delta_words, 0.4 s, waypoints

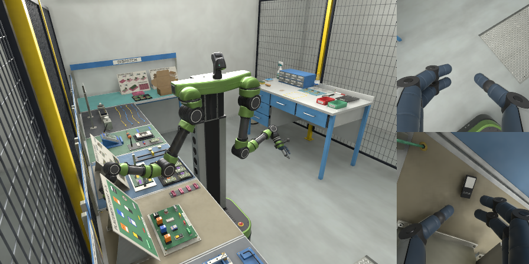R -502 974 1089, 15 99 6, 41 -11 90, 35, tips 0 -23 146, 12 34 147, -12 25 147. L 663 1058 1715, 60 79 -8, -21 6 -97, 35, tips 0 26 146, 12 -25 147, -12 -25 146. Base. Camera 1866, -2 43 90, 100 5 0

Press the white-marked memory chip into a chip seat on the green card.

R left 12 up 5 away 15 cw 10 tipleft 5 close 13t500505498i500490499m500495499 L right 0 open 1t500500499i500499500m500500500
